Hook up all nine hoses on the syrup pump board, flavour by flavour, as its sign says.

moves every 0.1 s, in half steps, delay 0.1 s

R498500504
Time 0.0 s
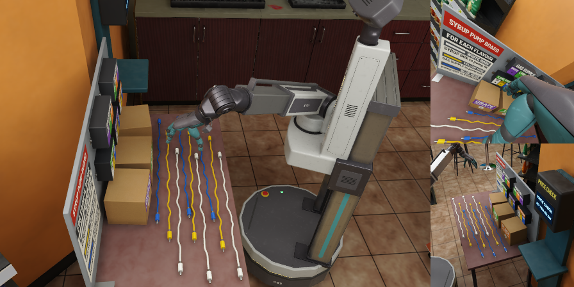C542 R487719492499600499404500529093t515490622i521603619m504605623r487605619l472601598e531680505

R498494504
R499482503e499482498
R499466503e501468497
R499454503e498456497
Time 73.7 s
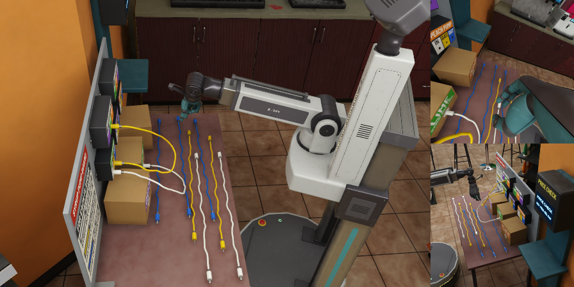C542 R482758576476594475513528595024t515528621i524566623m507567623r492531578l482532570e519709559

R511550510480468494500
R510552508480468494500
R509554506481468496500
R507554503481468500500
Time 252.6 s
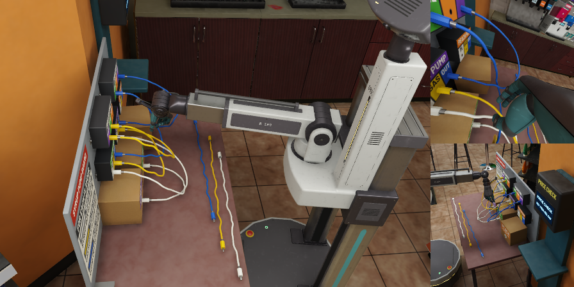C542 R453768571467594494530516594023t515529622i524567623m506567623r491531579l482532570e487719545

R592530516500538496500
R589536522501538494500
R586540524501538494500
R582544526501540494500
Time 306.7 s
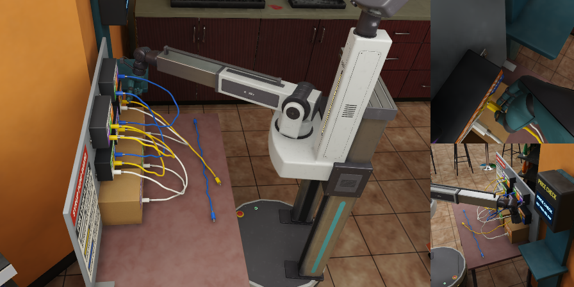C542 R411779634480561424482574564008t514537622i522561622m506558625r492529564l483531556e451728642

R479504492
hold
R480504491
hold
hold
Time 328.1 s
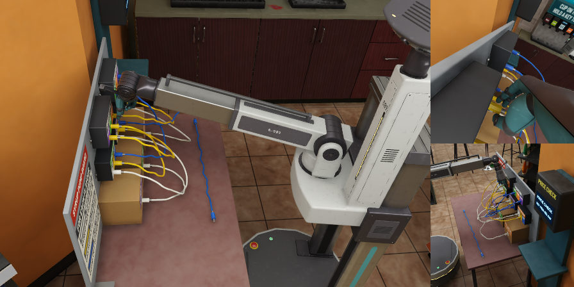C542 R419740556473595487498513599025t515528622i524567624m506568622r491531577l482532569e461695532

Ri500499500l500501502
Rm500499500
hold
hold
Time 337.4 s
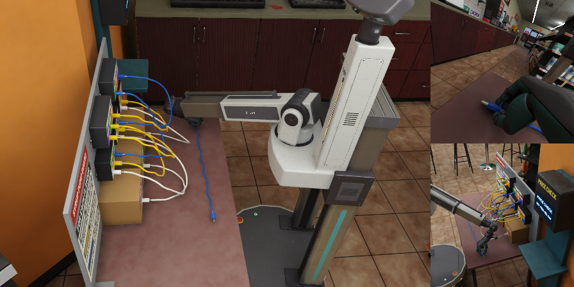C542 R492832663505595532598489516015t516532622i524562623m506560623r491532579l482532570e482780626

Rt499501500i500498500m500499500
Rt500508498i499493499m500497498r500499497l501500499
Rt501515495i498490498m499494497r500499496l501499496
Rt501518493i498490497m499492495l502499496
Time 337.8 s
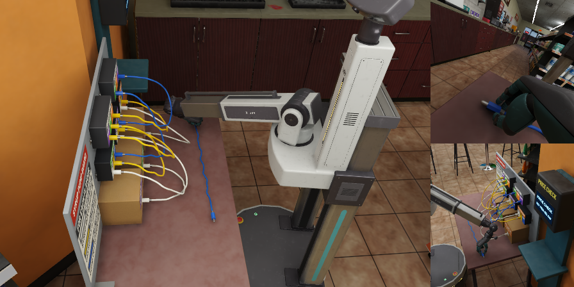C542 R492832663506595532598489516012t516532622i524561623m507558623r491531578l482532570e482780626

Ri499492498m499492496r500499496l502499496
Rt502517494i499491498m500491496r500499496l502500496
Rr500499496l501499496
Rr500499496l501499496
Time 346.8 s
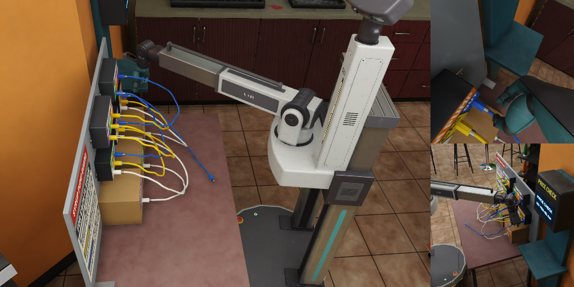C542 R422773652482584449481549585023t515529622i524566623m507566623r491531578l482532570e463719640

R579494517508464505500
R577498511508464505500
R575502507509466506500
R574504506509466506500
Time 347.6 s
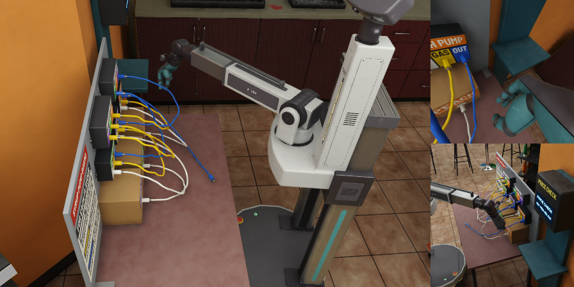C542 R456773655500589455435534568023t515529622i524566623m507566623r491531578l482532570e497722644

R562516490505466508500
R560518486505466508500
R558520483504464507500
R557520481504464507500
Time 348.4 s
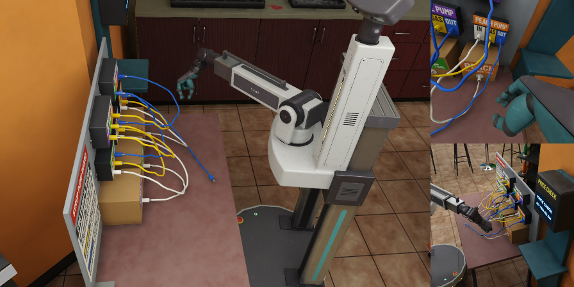C542 R482782648508593465405518526023t515529622i524566623m507566623r491531578l482532570e523731642

R543530466501464509500
R541532463501464509500
R537534458499466510500
R534536456499466510500
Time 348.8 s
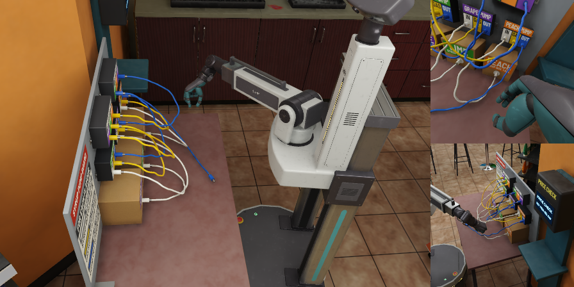C542 R492789641509595469400510500023t515529622i524566623m507566623r491531578l482532570e531739639

R531538452499464510500
R527540448499466510500
R522540444499468510500
R517538447499470510500
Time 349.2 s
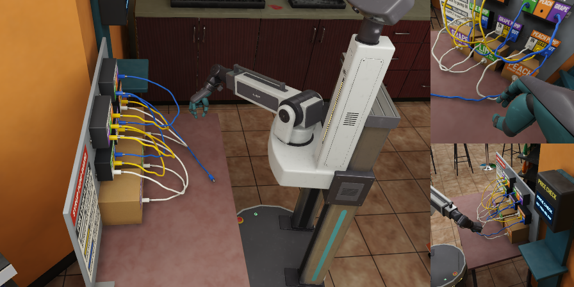C542 R499798629509595472404502474023t515529622i524566623m507566623r491531578l482532570e535747634

R511530460497476507500
R506522472498484504500
R500510486
hold
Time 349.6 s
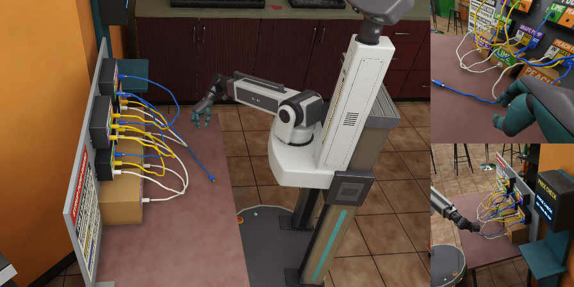C542 R502804621509596472409497459023t515529622i524566623m507566623r491531578l482532570e536752631

hold
hold
B499503500
B496511500
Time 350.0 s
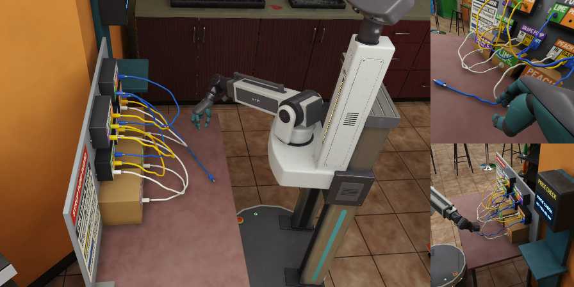C542 R502804621509596472409497459023t515529622i524566623m507566623r491531578l482532570e536752630

B492522500
B489532500
B486540499
R499500498 B484545499
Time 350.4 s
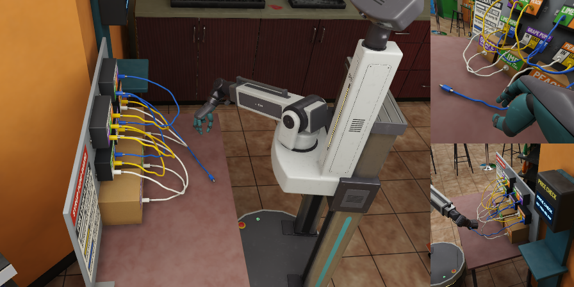C542 R506804608509596472409497459023t515529622i524566623m507566623r491531578l482532570e540751617

B482548500
B483547500
B485544499
B487538499
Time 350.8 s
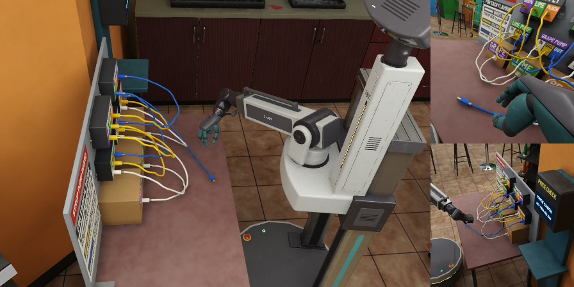C542 R513804587509596472409497459023t515529622i524566623m507566623r491531578l482532570e547752597

B490528500
B494517500
hold
hold
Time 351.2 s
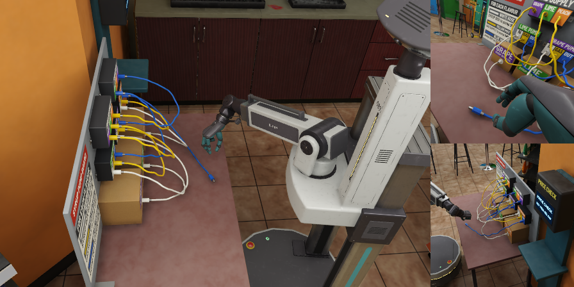C542 R515804578509596472409497459023t515529622i524566623m507566623r491531578l482532570e549752589

hold
hold
R497508495499498503500
R490520492499494503500
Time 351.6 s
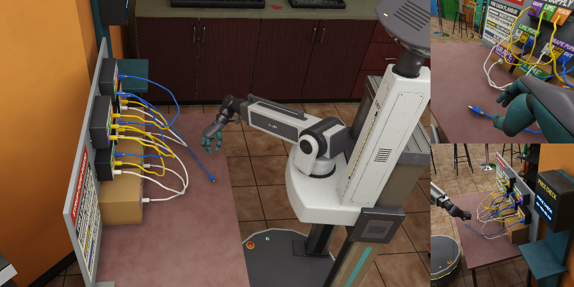C542 R515805579508596472409496459023t515529622i524566623m507566623r491531578l482532570e549752588

R484536486499492506500
R481552481498490508500
R482560476496488509500
R485556476497488507500
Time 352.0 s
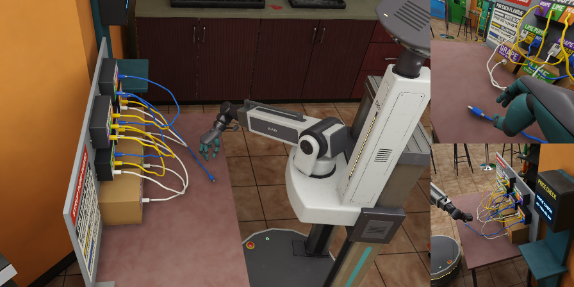C542 R512815575506595471413491452023t515529622i524566623m507566623r491531578l482532570e546762588

R488542481498492504500
R494526490497494502500
R497512495
R497502499500500500500
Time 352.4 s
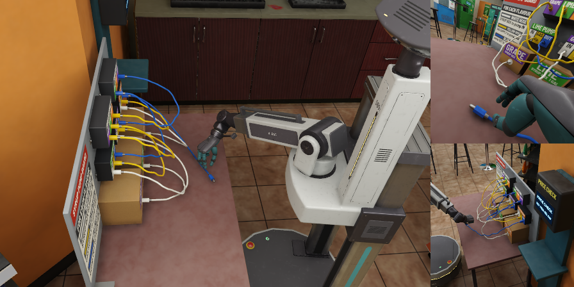C542 R510822572505595469416488448023t515529622i524566623m507566623r491531578l482532570e544769587

hold
hold
R507506489499504498500
R515512479496508498500
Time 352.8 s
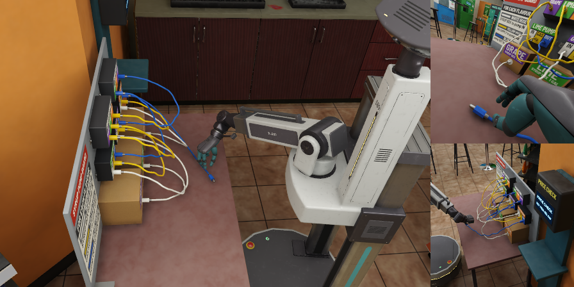C542 R510822572505595469415488448023t515529622i524566623m507566623r491531578l482532570e544769587

R516520476495508496500
R513528480495508496500
R507532489
R501530497
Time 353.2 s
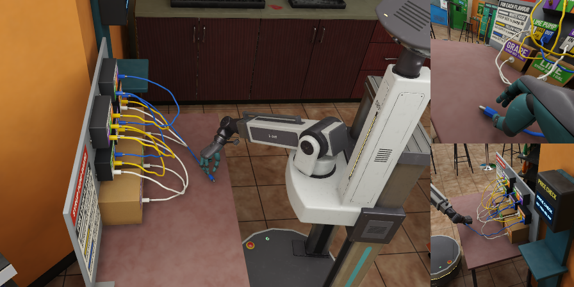C542 R514828566505594466412488454023t515529622i524566623m507566623r491531578l482532570e548774583

R499528503
R501524502
R500514500
hold
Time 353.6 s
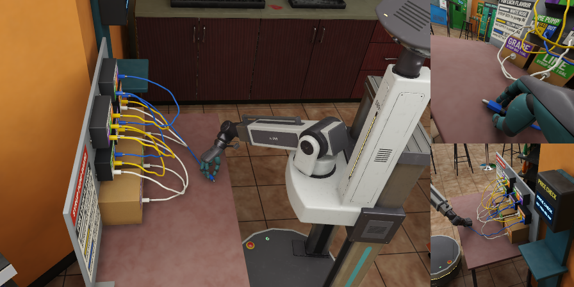C542 R514832567505594466412488454022t515529622i524566623m507566623r491531578l482532570e548778583

Rt500499500
hold
Rt499499501
Rt499502501i500495499m500497500
Rt499503501i500493499m500495500
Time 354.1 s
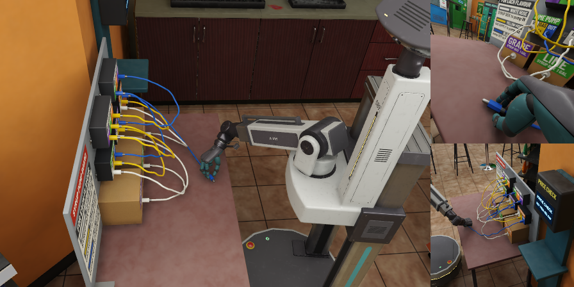C542 R514832567505594466412488454022t515529622i524566623m507566623r491531578l482532570e548778583

Rt500504500
Rt500505500m500495500
Rt499502500i499502500m500495500
Rt499500500m500495500
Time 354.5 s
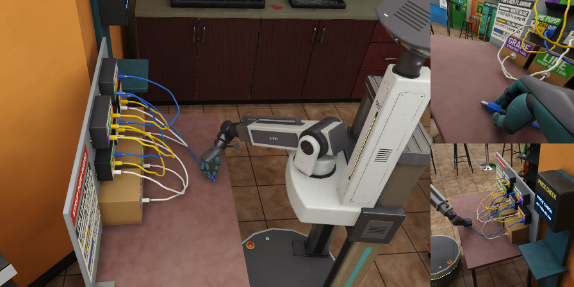C542 R514832567506594466412489454014t516532622i524561623m507561623r491531578l482532570e548778583

Rt499502499i499497500m500499500
Rt500510497i499493499m499496498r500500498l501500499
Rt501516494i499490498m499493496r500499496l501499496
Rt501519493i499490498m499492496l502499496
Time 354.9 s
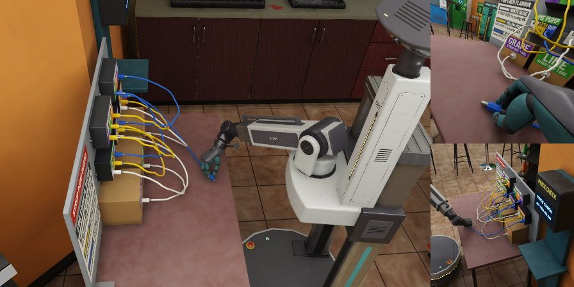C542 R514832567505594466412488454012t516533622i523560622m506559623r491531578l482532569e548778583

Rm500492496r500499496l502499496
Ri498490497r500499496l502500496
Rm500492496r500499496l501499496
Rt501519493r500499496l501499496
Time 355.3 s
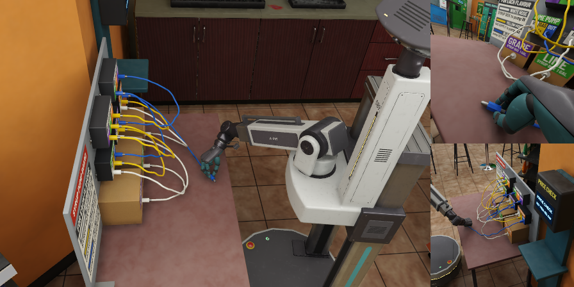C542 R514832567505594466412488454011t516534622i524560622m507558622r492530573l484531564e548778583

Rr500499496l500499496
R502496503
R506482510503500501500r500499496
R511460521504502500500t501513495i499492498m499494498r500499496l500501498
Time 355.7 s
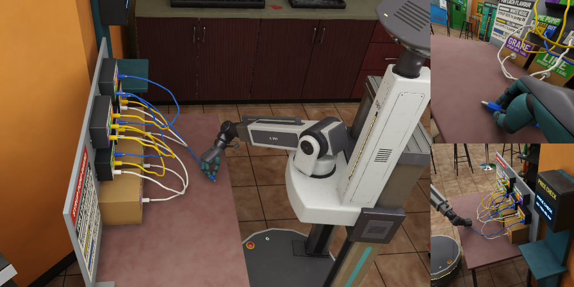C542 R515832567505594466412488454010t515534622i523560622m507559622r492529569l484530559e549776584

R517434534508504497500r500500496
R519416545508508497500t501514495r500500496
R513408551506514499500t501516494i499491498m500492497
R502408556504520500500t502518493i498490497m500491496r500500497
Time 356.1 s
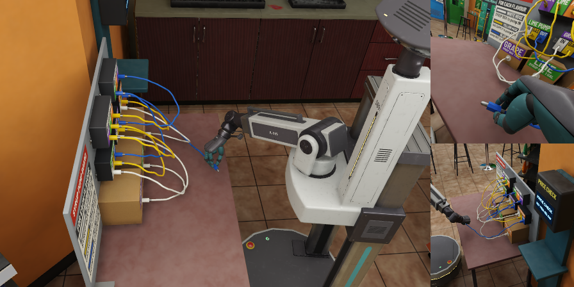C542 R519816576504596471410491458011t515534622i524560622m506559623r492528566l483531557e554760587

R488408557503528501500t502519493
R478414556498534501500
R469422552495536503500
R462432549492536505500
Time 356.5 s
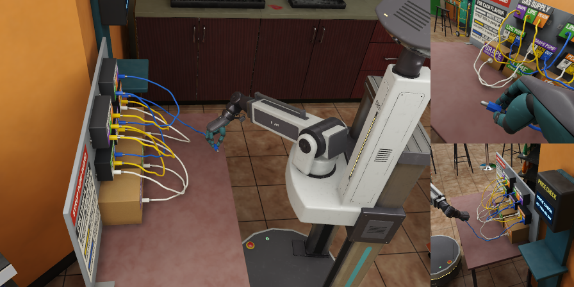C542 R516796588497596471403491479010t515534622i523560622m507559623r492528565l483531557e556745592

R459442544490536506500
R456448539490536506500
R452452537487536506500
R449454536487536506500
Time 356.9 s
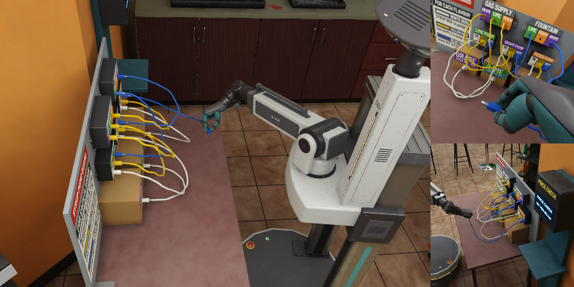C542 R507783597485593466401486507010t515534622i523560622m507559623r492528565l483531557e554738596

R449456536489536505500
R448454534494538501500
R449454532500538496500
R452454525506534491500
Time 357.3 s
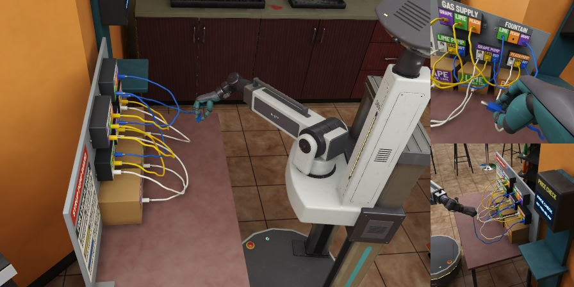C542 R496773605474590465407487534010t515534622i523560622m507559623r492528565l483531557e548730596

R456456520513532487500
R460458515517532485500
R461462510519530486500
R458462505517532489500
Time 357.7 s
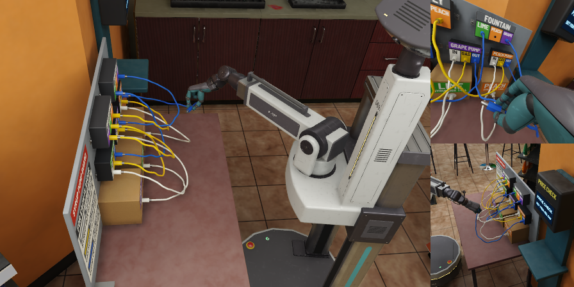C542 R487763610476595479417491555010t515534622i523560622m507559623r492528565l483531557e539719588

R451460505513536494500
R447462505506536499500
R444464504500536504500
R439464505498536508500
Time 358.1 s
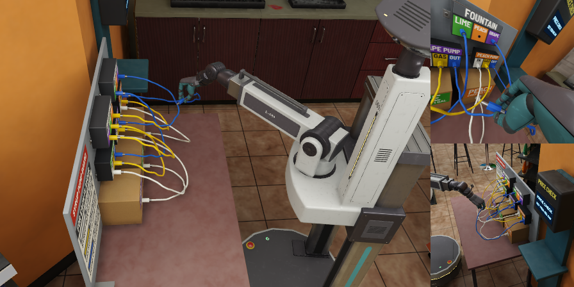C542 R476755612476597492434490574010t515534622i523560622m507559623r492528565l483531557e527712581

R432466505496538509500
R423466505495538510500
R413468504495536508500
R402472502498536504500
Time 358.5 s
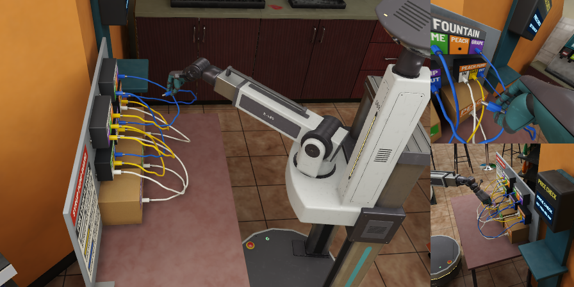C542 R461747613467594496458489590010t515534622i523560622m507559623r492528565l483531557e509707577

R394476500500538500500
R393480498502536496500
R393484498505532492500
R406488497508528490500
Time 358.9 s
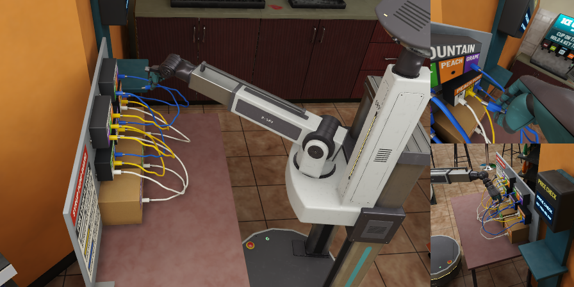C542 R441742613468595504481489598010t515534622i523560622m507559623r492528565l483531557e487703573

R435494498507520493500
R462496500506510494500
R486498500
Rt501516494i499490498m499492497
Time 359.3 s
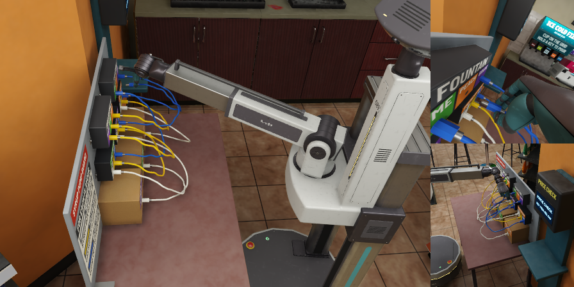C542 R426740613476596513496485599010t515534622i523560622m507559623r492528565l483531557e465701570

Rt501514495i499492498m499493497
hold
hold
hold
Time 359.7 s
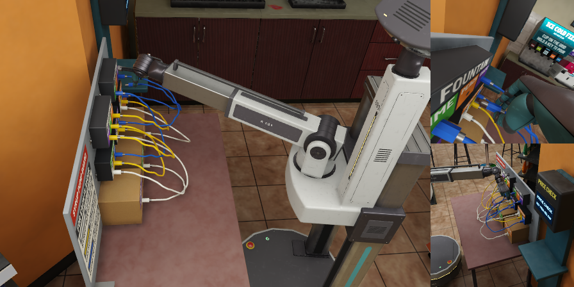C542 R426740613475596513495485599011t515534622i524560622m507559623r492528565l483531557e466701570

R501502502
hold
hold
hold
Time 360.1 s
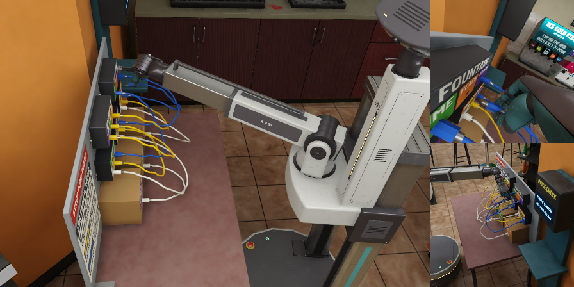C542 R426741613475596513495485599011t515534622i524560622m507559623r492528565l483531557e466702570

R487500498499502503500
R476500499499502506500
R468500498500502507500
R465500496500502507500
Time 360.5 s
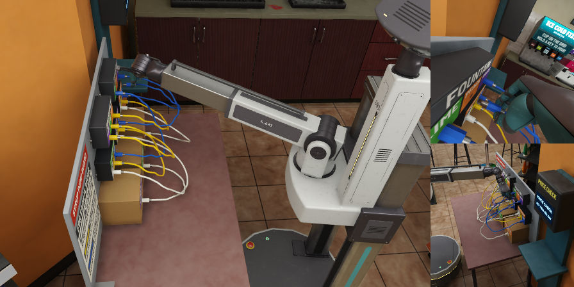C542 R421741613472595513497486599011t515534622i524560622m507559623r492528565l483531557e463702570

R469500496
R476500499
R481500500
R485500498
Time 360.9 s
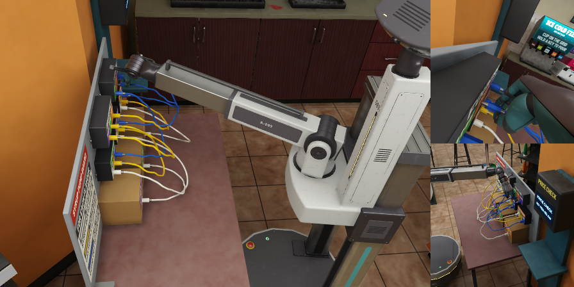C542 R416741612471595513498486599011t515534622i524559622m507559623r492528565l483531557e458702570

hold
Rt502516494i499491497m499492496
Rt502518493m499491496
Rt503519493i498489497m499490496
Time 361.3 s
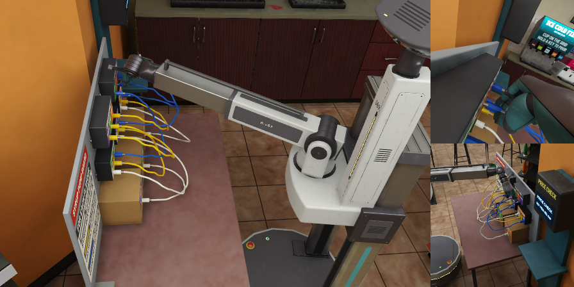C542 R415740612471595513498486599010t514534622i524559622m506559623r492528565l483531557e457702569

R494502499t503523490i497488496m499488494r500501498
R489502497t505533483i496482494m499483491
R482502497t506535481i497481493m499482490
R478502495i497481493
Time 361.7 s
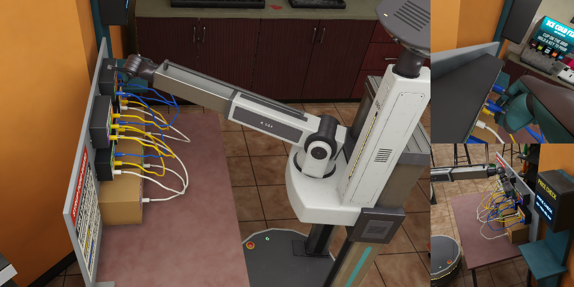C542 R414740612471595513498486599009t513535622i523559622m505558623r492529564l483531557e456702569

R478504495
R473504491
R476504491t505536481i497480493m496482491
R476504491
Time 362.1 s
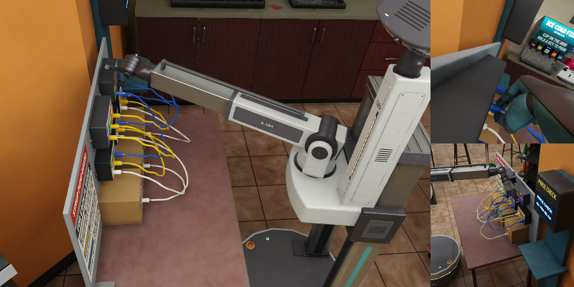C542 R413740612471595513499486599009t514534622i524558622m508558622r492529564l483531557e453702569

hold
Rt508538480i493481493m500479490
hold
Rt509537481i493483493
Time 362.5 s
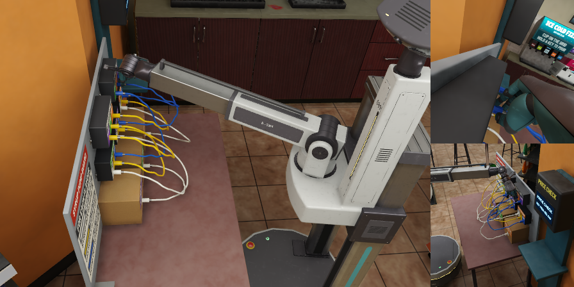C542 R412740612471595514499485599007t510535622i523556622m503558624r492529564l483531557e452702569

R490508495t509534484i497483493m501481491
R496506498t508528488i499485495m502483493
R502504499t506522492i499488496m501486494
R503502501t504520493i497490497m499488495r499500500l501500503
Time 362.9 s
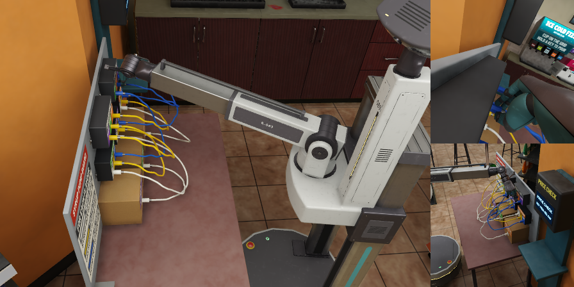C542 R413740612471595514498485599008t513535623i525557622m506558624r492529564l483531557e454702569

Rt504522491i497489496m499487494
Rt504523491i497488496m500486494
Rt504524490
Rt504526489m499485493
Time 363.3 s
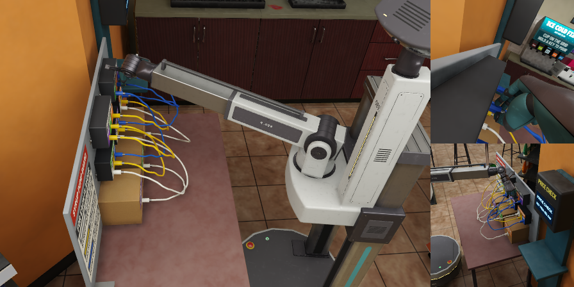C542 R413740612470595513498486599008t514534623i525556622m507558625r492529566l483531558e455702569

Ri496488496l500500501
R500502500500500500500t503519493i497493498m499490495r500501501l500500502
Rt502505497i498502500m500501497r500500505l500500505
Rt501495498i500509501m500508498r500502509l500501507
Rt501494498i500510501m500508498r500502506l500501506
Rt501493499i500509500m500508499r499502505
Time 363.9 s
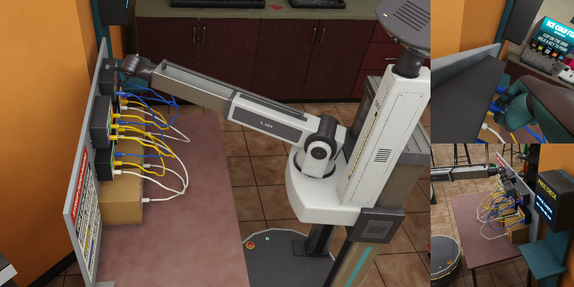C542 R413740612470595513498486599015t515533622i524562623m506562623r492530573l483531563e455702569

Rt500496500i499504500m500503500r500501503l500501502
Rt500499501i499501500l500501502
Rm500499501r500500503l500501505
Ri500499500r500500502
